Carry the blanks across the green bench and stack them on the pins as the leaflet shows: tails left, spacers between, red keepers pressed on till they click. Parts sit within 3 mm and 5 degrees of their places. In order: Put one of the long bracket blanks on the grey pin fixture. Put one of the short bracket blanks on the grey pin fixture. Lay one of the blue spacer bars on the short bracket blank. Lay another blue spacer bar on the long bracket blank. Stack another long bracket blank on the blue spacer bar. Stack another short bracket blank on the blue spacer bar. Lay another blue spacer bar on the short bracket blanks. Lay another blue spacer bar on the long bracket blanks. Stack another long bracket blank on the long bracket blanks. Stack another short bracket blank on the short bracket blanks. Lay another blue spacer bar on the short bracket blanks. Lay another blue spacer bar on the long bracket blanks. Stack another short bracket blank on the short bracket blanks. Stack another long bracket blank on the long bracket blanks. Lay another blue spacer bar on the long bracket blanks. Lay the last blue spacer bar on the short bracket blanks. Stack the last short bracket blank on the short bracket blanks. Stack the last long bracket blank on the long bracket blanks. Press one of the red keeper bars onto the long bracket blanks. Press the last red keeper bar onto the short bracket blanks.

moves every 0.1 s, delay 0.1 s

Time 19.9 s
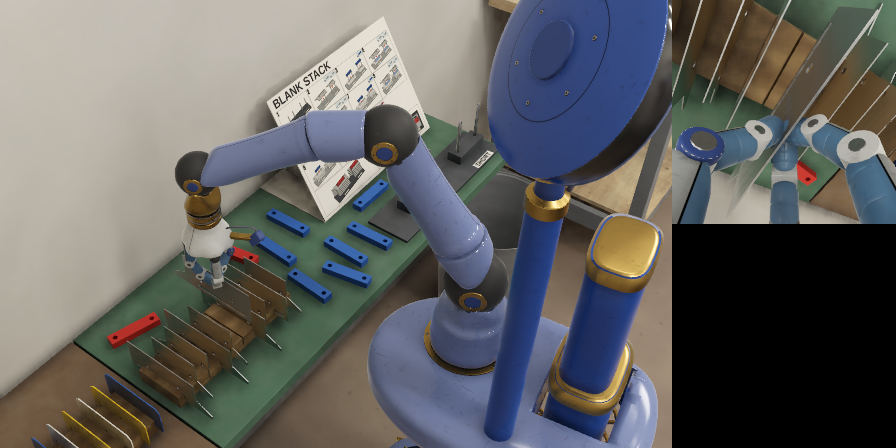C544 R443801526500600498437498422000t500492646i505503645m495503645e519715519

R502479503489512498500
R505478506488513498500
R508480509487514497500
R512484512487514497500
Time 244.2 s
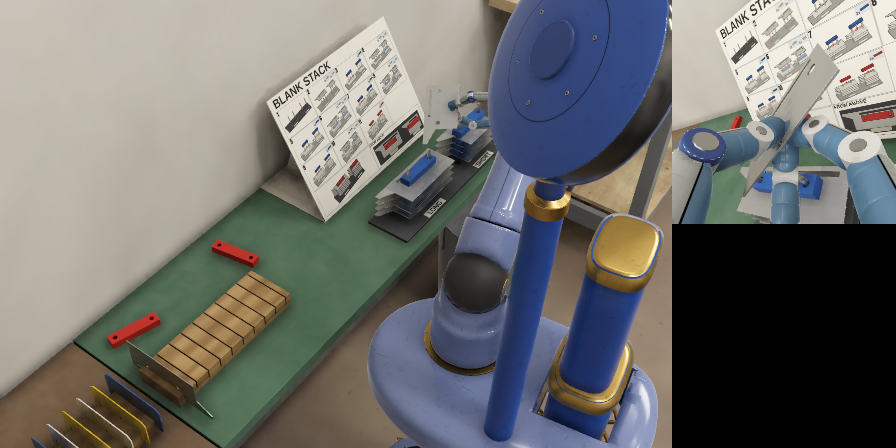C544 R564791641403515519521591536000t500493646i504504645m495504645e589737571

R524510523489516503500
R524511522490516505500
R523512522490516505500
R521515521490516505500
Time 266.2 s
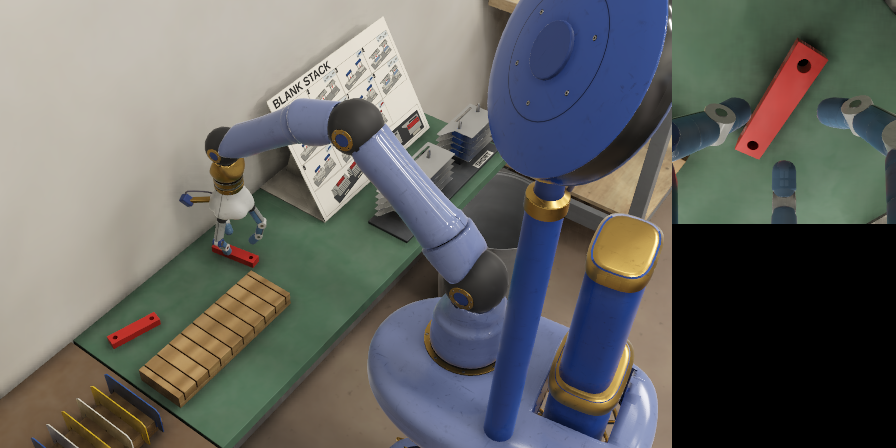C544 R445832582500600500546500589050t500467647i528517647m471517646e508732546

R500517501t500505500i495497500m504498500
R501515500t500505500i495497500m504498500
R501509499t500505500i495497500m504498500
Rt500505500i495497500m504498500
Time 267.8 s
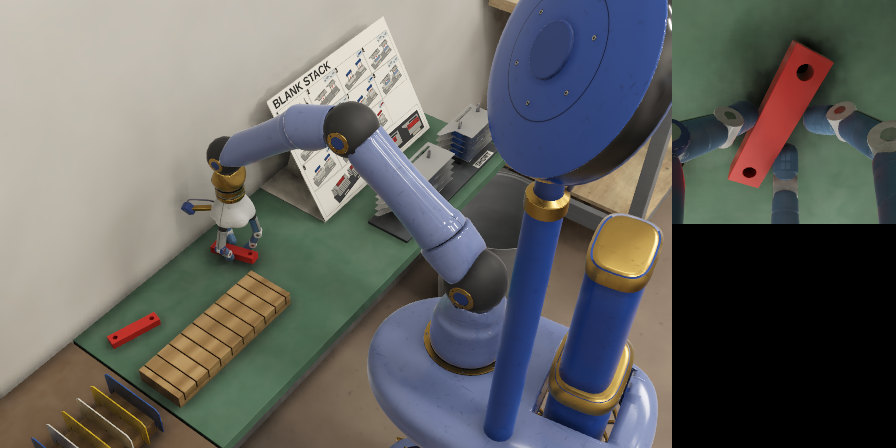C544 R445837582500600500547500588030t500472647i520512646m485510648e506734547

R499474501t500503499i499499500m503497498
R500483501t500514495i486492494m516489490
R500494500t500525488i473484483m527482478
Rt500531483i468482475m534478469
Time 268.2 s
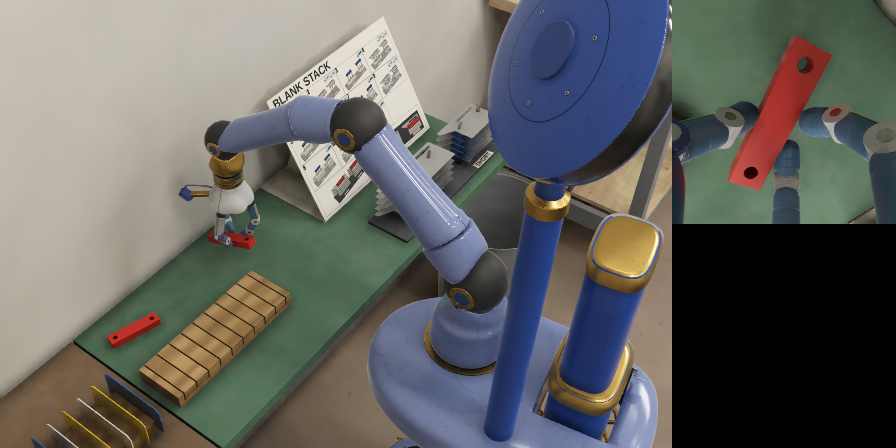C544 R445828582499600501547500588021t500473647i514508644m491509646e508731545

R500500500t500531483i478486483m527477474
R500498500t500532483i478484482m522478478
R501488500500497500500m521477479
R502477501499493501500t500530484m521477478
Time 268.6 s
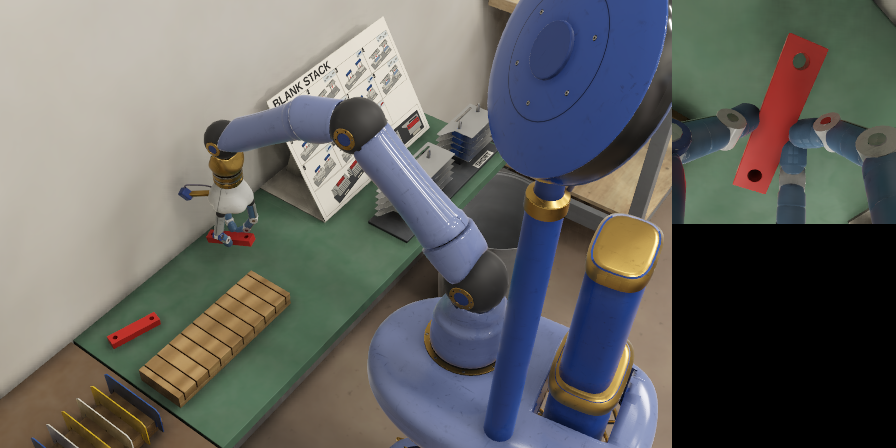C544 R445828582500600500546500589014t500475646i508508642m498509643e508731545

R509466504499489502500
R518461509499487502500
R530466514499485502500m520476478
R540475518499484502500
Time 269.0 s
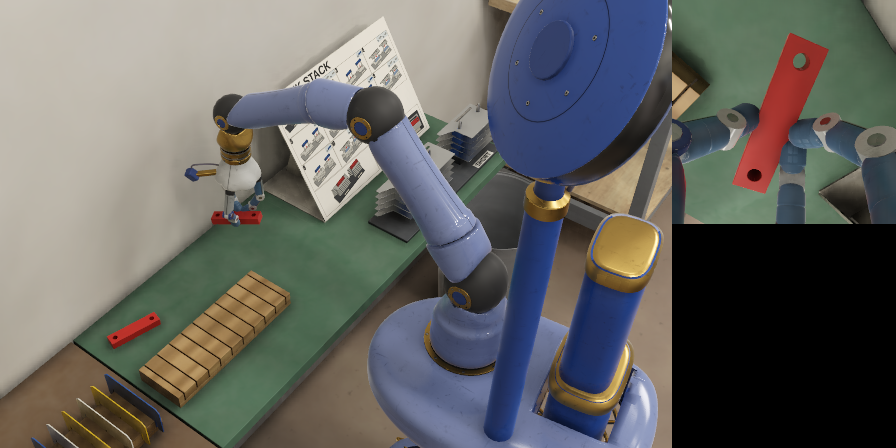C544 R453812585496600499527502596014t500474646i508508642m498509643e519722544

R546482521499485501500
R548485521499485501500t500531483m519475478e532486504
R548487521498484502500
R548488521498484502500
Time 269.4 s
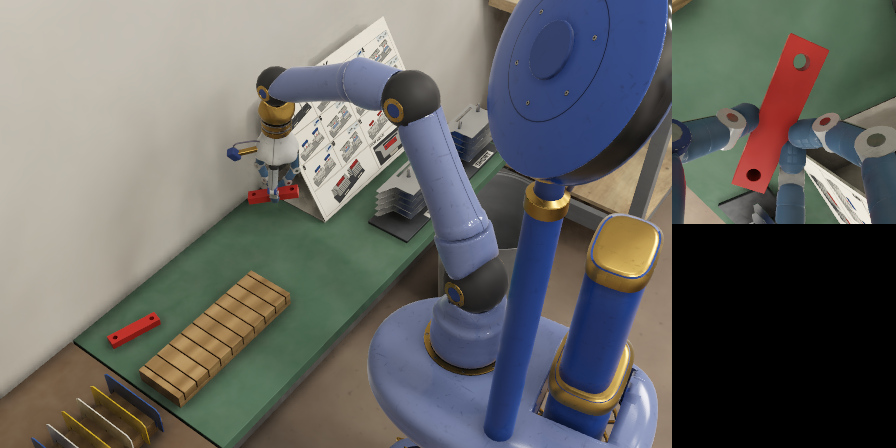C544 R471805593494600498507503600014t500474646i508508642m497508643e530717545

R548489521499485501500m519474478
R547490522499485501500
R548491522499484501500t501531483m518473479
R548492522499484502500
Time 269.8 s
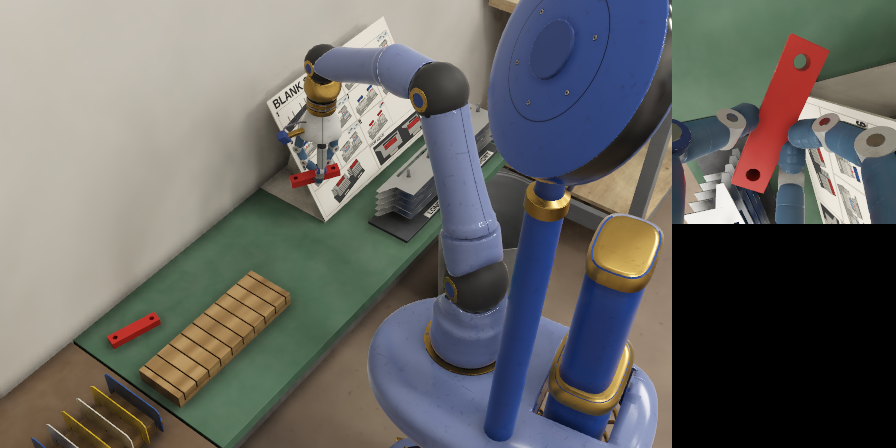C544 R492801603493600494483504598014t500474646i508507642m497508644e541713545

R548493522499485502500
R549494522499485501500
R549495522499484501500
R548496521499484502500t501532482m517472479
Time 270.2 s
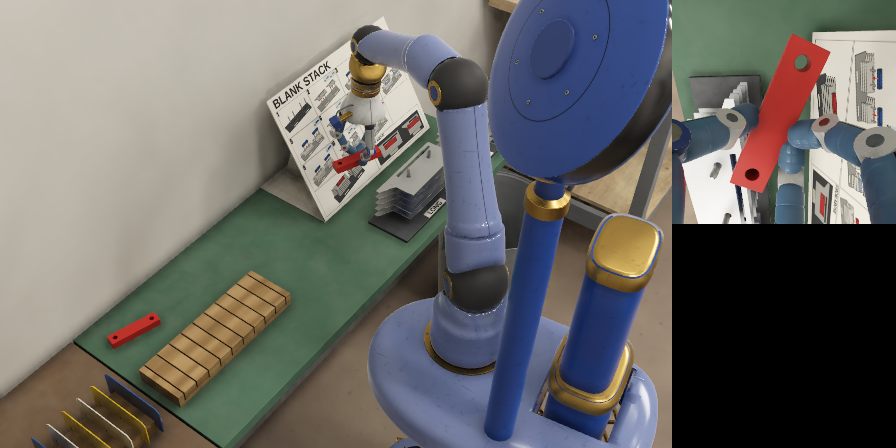C544 R513798612492599491460505592014t500474646i507507642m497508644e549712547

R548498521499484502500
R548500522499485501500
R545505521499485501500
R539511518500486502500t501532482m516472479
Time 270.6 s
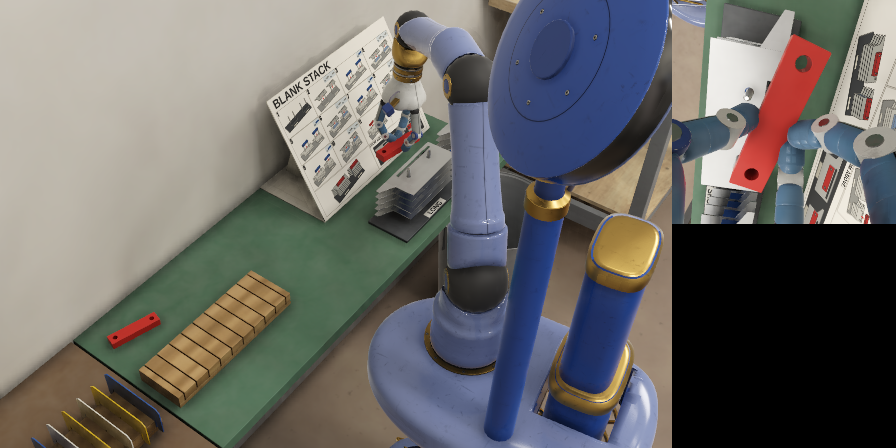C544 R534798622491599487440505580014t500474646i507507642m496508644e555715552

R525517511500489501500
R511519504500492500500
R502512501500496500500t501532482m515472480
R500504500
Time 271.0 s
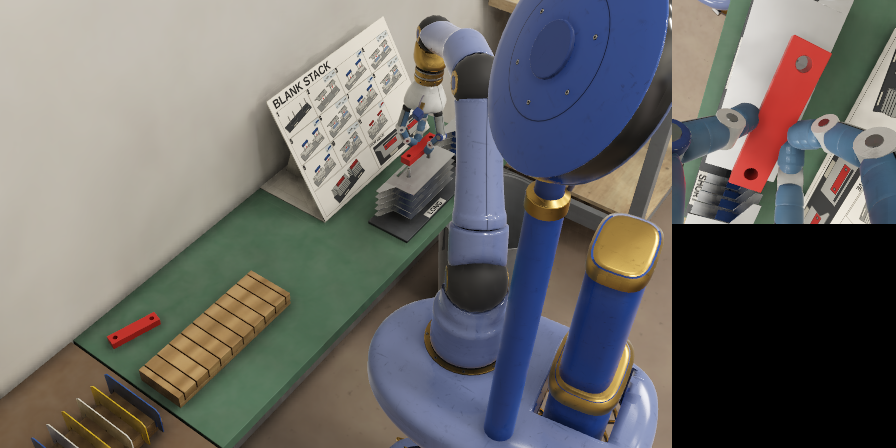C544 R543805626492599485428504570014t500474646i507507642m496508644e559718558

hold
Rt501532482m515471481
R499500499t501532482m514471481
R499505499500497501500t501532482
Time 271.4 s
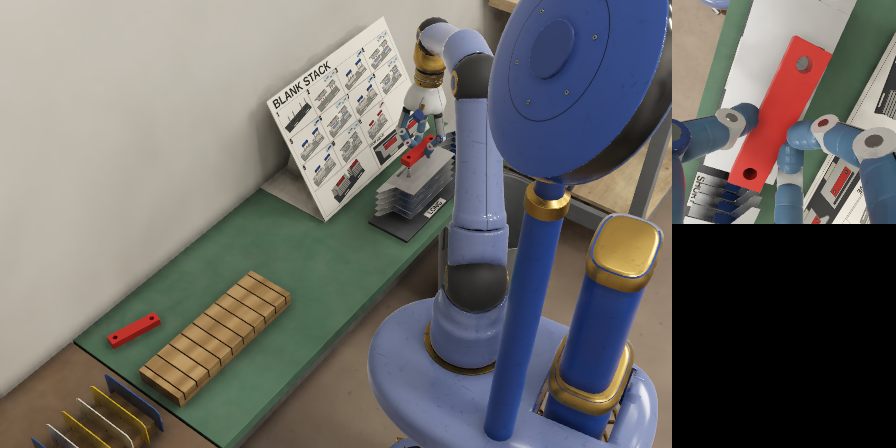C544 R543805626492599485428504570013t500474646i506507642m496508644e559719559

R499509499499495502500t501532482
R500511500499496502500t501533482
R500512500t501533482i481485482
R500513500t501533481i481487483m515471480
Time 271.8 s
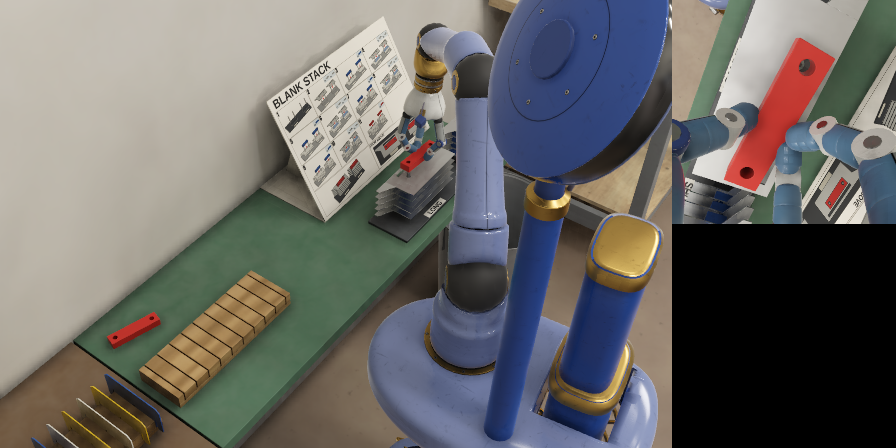C544 R543809625490598484425503566013t500474646i505507641m495507645e560720560

R500514500t501533481
R500509499t501533481i481485482m514471481
R500503499t501533481
Rt502533481
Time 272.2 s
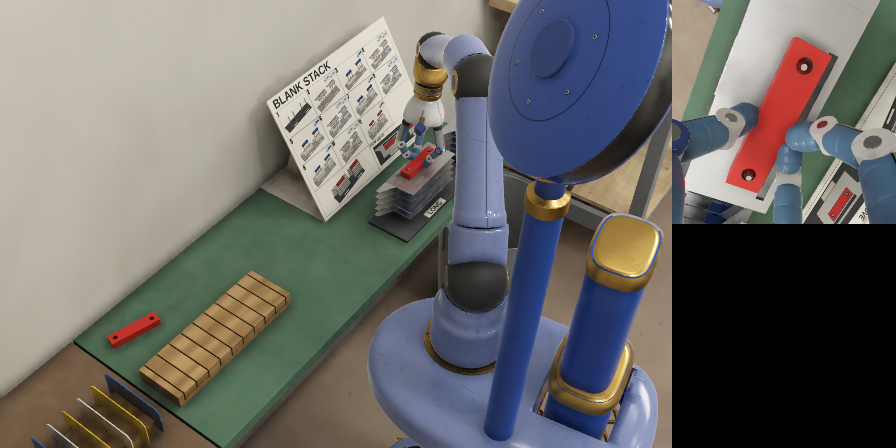C544 R543814626490598484424503565013t500474646i505507641m495507645e560721562

Rt502533481i481487483m514470480
Rt502533481
R500504499t502533481i481485482m513470481
R500507499t502533481
R500509499t502533481m513470482
R500511499t502533481
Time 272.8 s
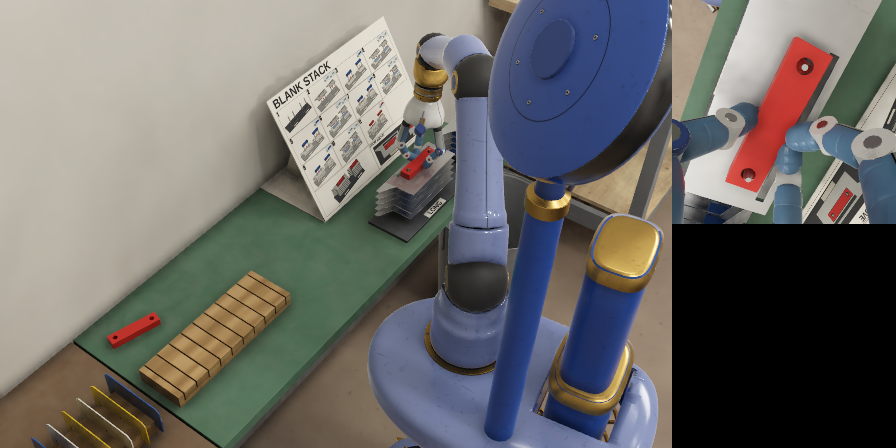C544 R543814626490598485424503565013t500473646i505507641m495507644e560721562

R500512499t500531484m528480473
hold
hold
hold
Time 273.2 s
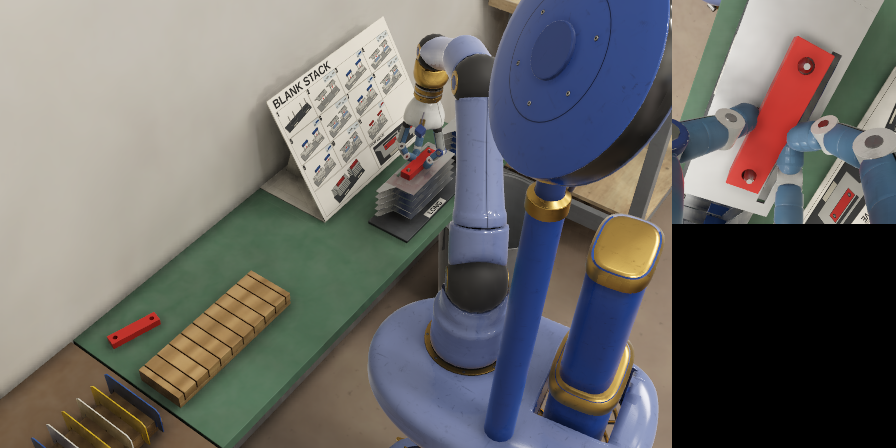C544 R543815626490598485425503566014t500474646i506508641m496508644e560721562

R499506499
R499501499m526479474
R499498499500500500500
R499495499
hold
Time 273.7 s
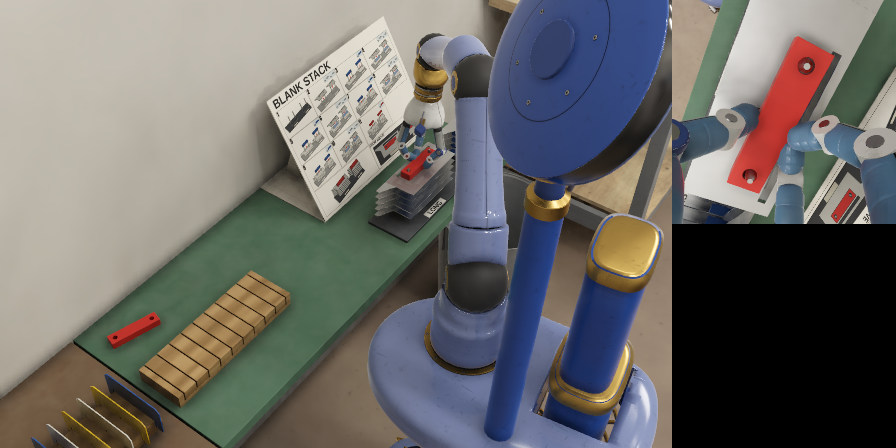C544 R543814626491598484425503566014t500474646i506508641m496508644e560721562

hold
R499495499t500524490i485488488m521484482
Rt500508497i494495496m508494495
R499494499t500499500i501500500m499500500
Ri501501500m499500500
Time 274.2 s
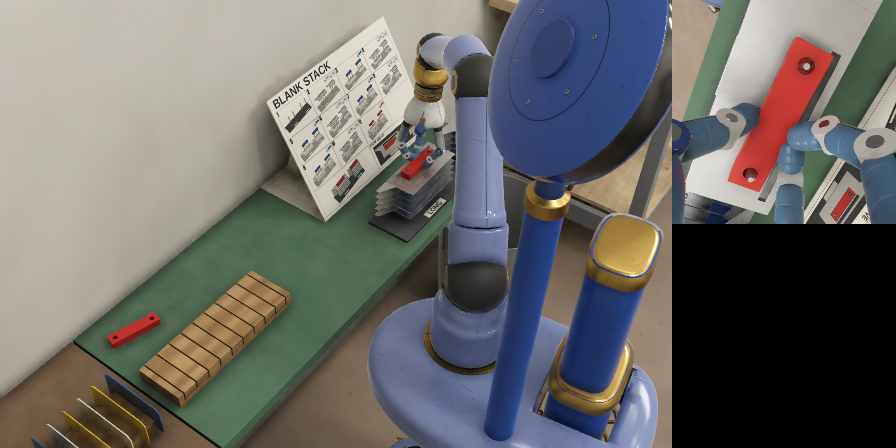C544 R543814626490598484425503566015t500473646i506508642m495509645e560721562

Rt500499499i502501500m500500499
Rt500498499i502501500m500500499
Rt500495499i508504501m494502499
Rt500491500i514506503m482506500
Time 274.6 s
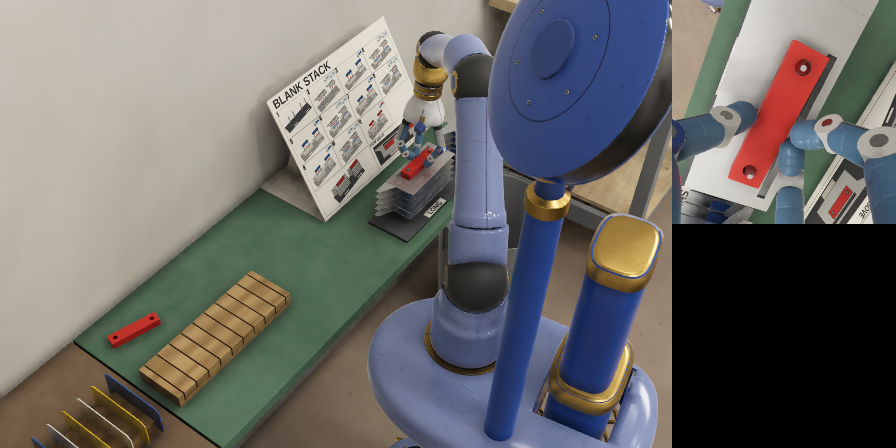C544 R543813625490598484425503566020t500471646i508509642m493510645e560720561

Rt500493501i515506504m479507501
Rt500498501i512504504m485505502
R500493500i509502502m492502501
R500482500t500502500i505501501
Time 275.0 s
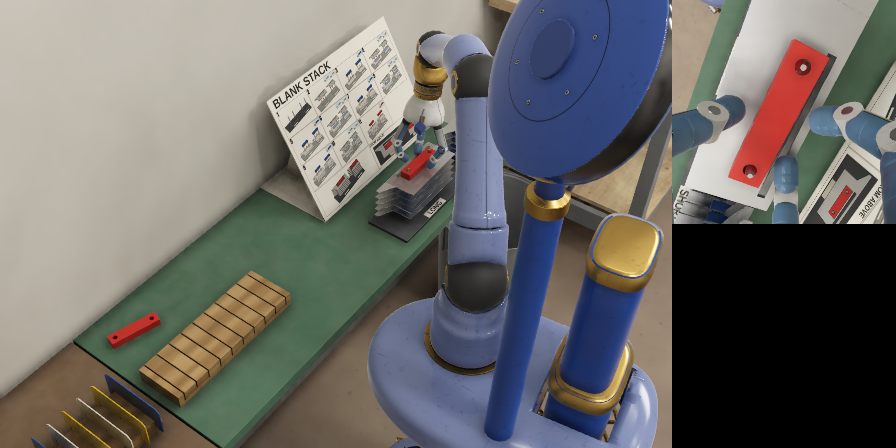C544 R543813625490598484425503566046t500463646i523515645m475516646e560720561

R492475495t500503500
R478476486501501499500i502501500
R465482477501502499500
R459491472501502499500
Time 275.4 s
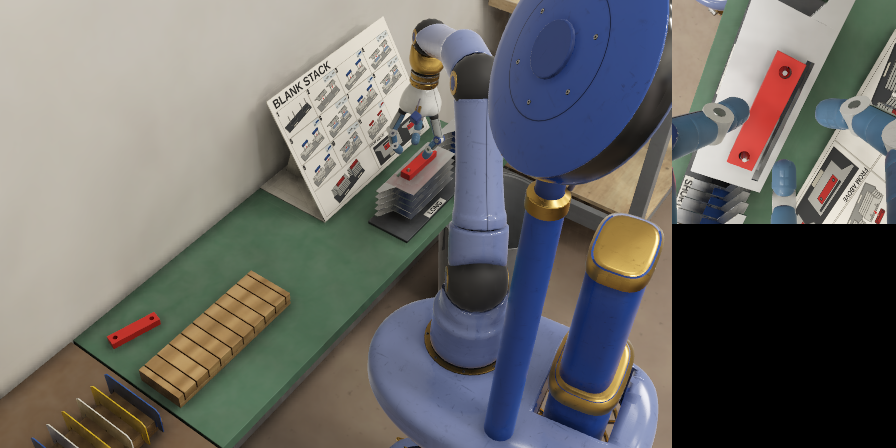C544 R538804623491598485425503566049t500467646i528516646m472516646e558717556

R456498471501501499500
R455499471501501499500
R455499470
R455500470500502500500e492496488
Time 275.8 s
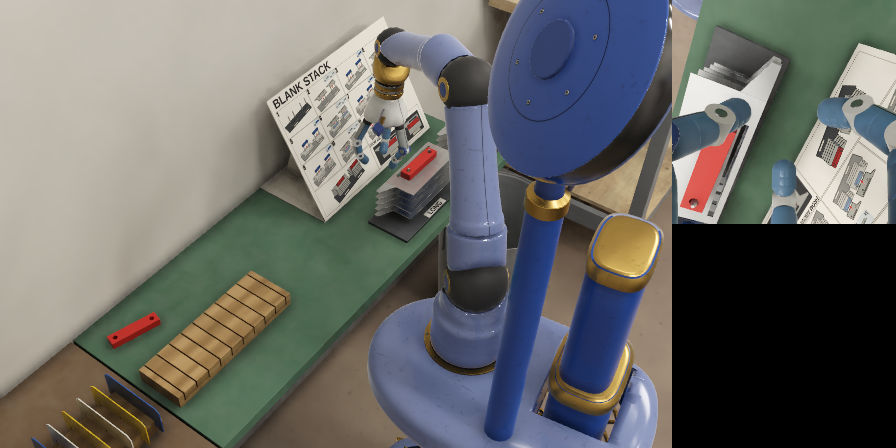C544 R517801609492599488427503568049t500467646i529517646m472516646e551712546

R455501471501502499500
R455501471501501499500
R455501470501501500500
R455501470501502500500
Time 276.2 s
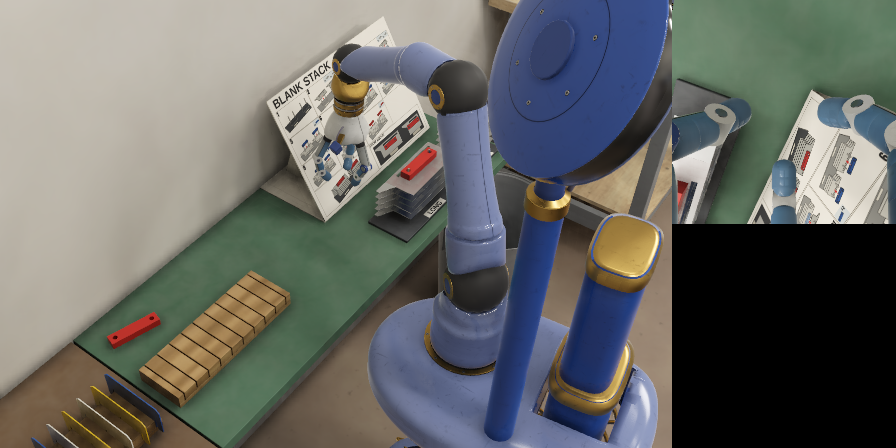C544 R500802597494599489428503570050t500467646i529517646m472516646e548711542

R455501470501502500500
R455502471501502500500
R456503471501501499500
R455504470501501499500
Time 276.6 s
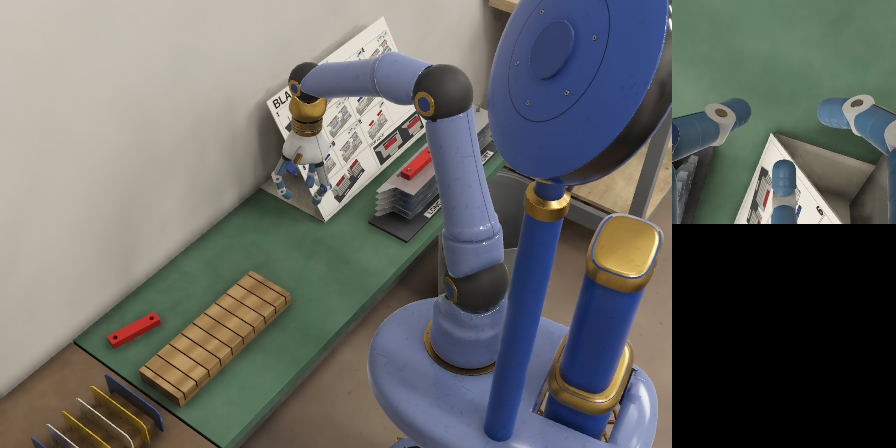C544 R478803583494599492431502572050t500467646i529517646m472516646e539712540

R455504470501502500500
R455504471
R456504471501501500500
R455505471501501500500
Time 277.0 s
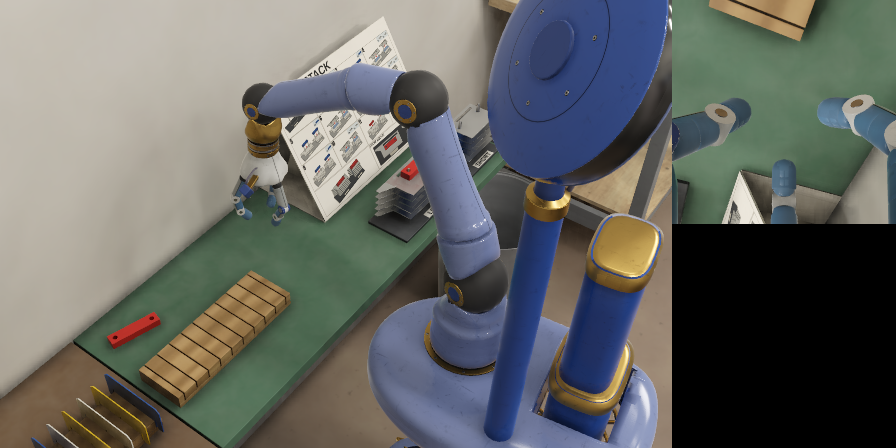C544 R461804571495600493432502573050t500467646i529517646m472516646e531715541

R455506471501502500500e471515502
R456506471501502500500
R456506471502501500500
R455507470502501500500
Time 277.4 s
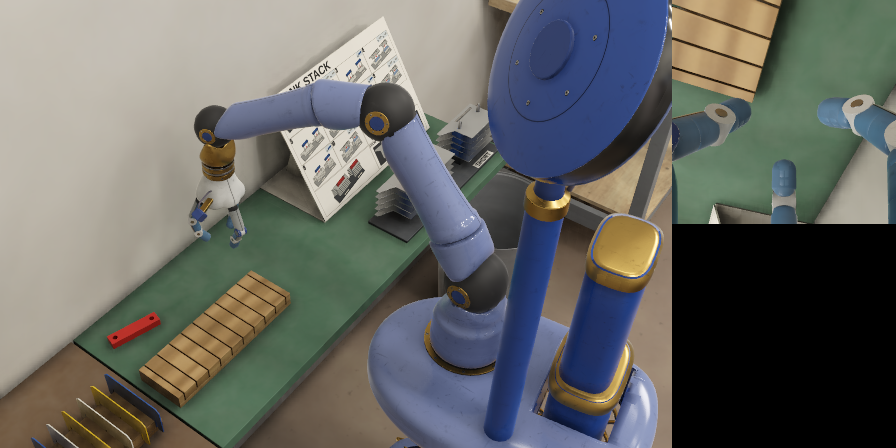C544 R441807559497600494434502575050t500467646i529517646m472516646e518721541

R455508470501502500500
R456508471501502500500
R456508472501501500500
R455509471502501500500
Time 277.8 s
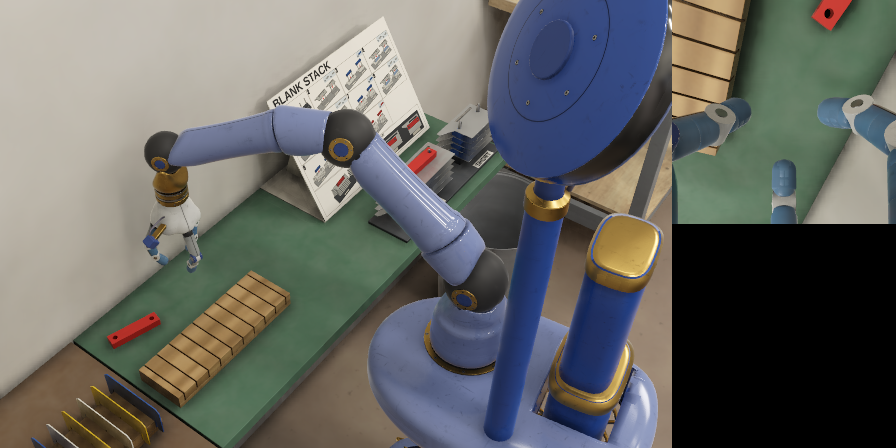C544 R422810545498600497436501577050t500467646i529517646m472516646e502732536

R457513472502502500500
R460521475
R468530480501501500500
R480539487501501500500
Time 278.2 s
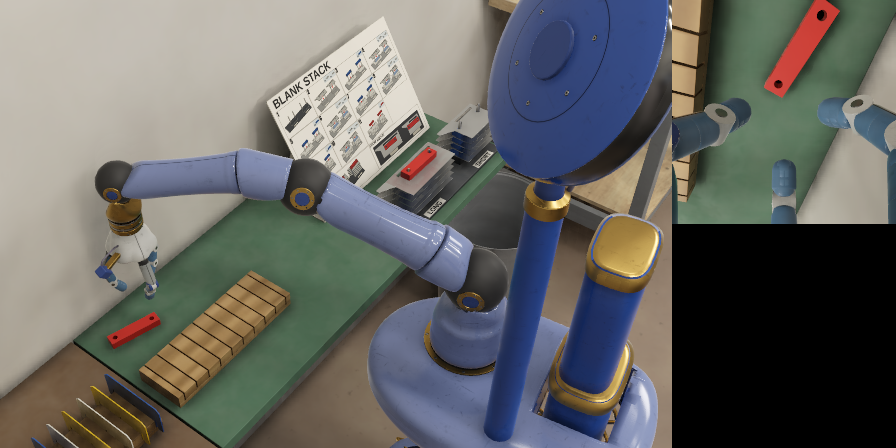C544 R402817532499600498438501578050t500467646i529517646m472516646e481760525

R490538494501501500500
R496527499501501500500
R498515501
R500506501
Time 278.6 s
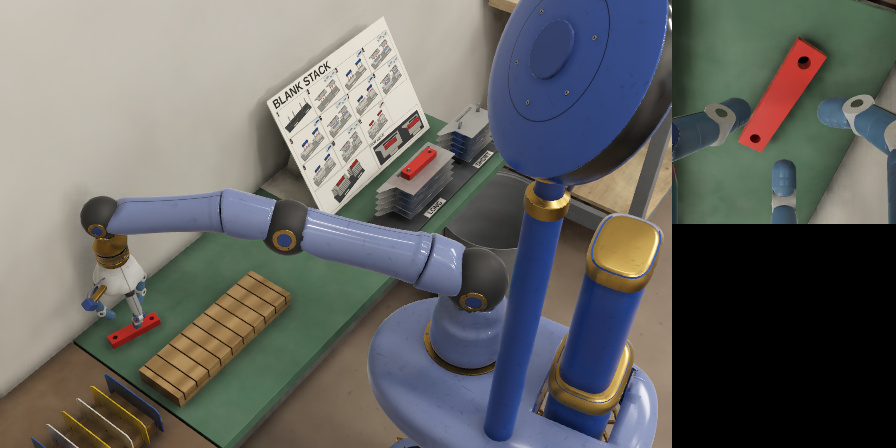C544 R398830529500600500439500579050t500467646i529517646m472516646e478769523

hold
hold
hold
R500507500
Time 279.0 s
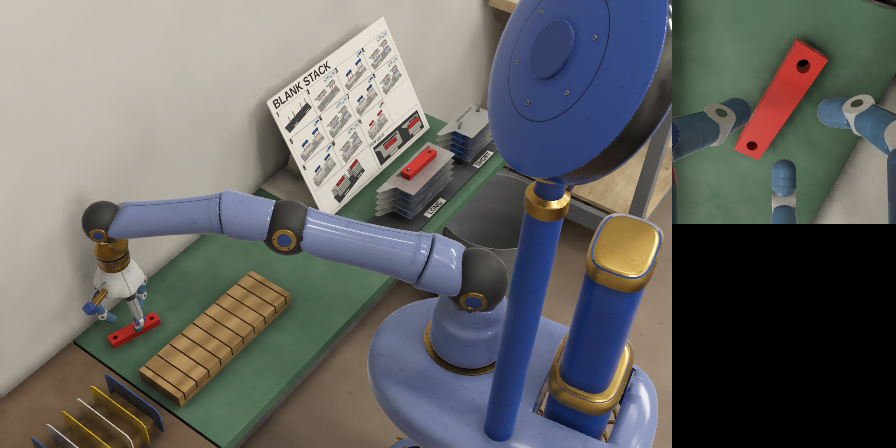C544 R398832530500600500439500579050t500467646i529517646m472516646e479768523

R500515500t500502500i498499500m501499500
R500517500t500505500i496498500m503498500
R500515500500501501500
R500509500t500505500i496498500m503498500
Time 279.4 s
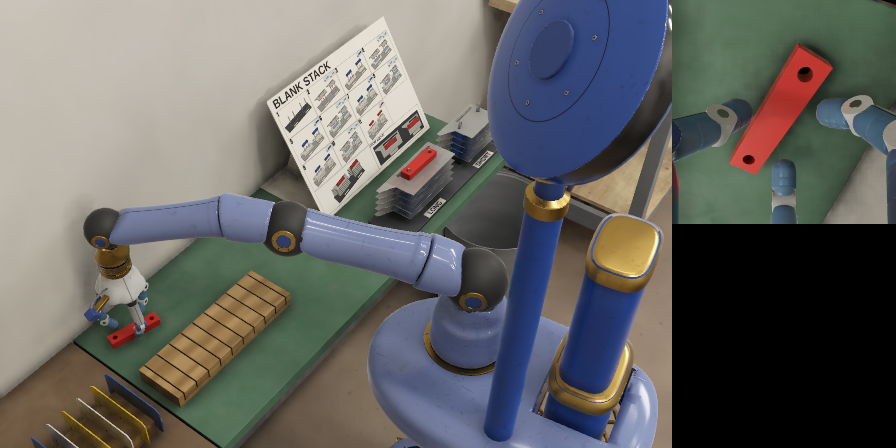C544 R397837530500600500439500579046t500469646i527516646m473516646e478770524

Rt500505500i496498500m503498500
Rt500505500i496498500m503498500
Rt500505500i496498500m503498500
Rt500499500i496497500m504498500
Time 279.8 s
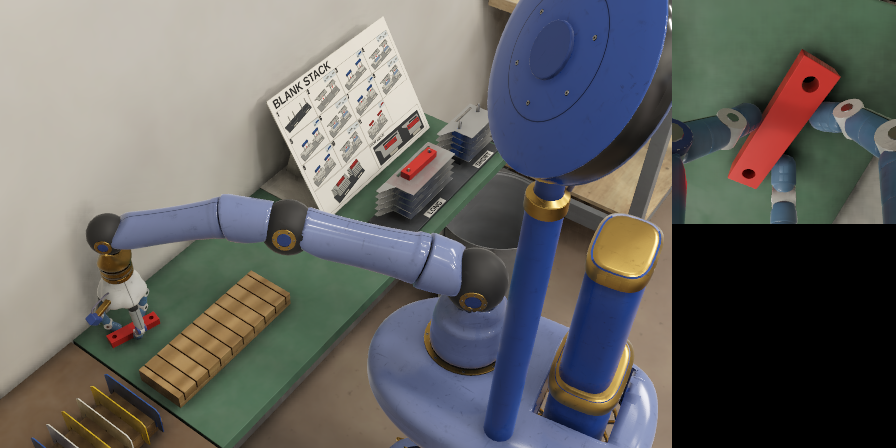C544 R397839529499600500440500580036t500475647i523514646m476513646e478769524

Rt500499500i496497500m499500500
Ri496497500
Ri495497500m498501500
Ri495496499
Ri495496499
R500498500t500508497i491494496m508495497
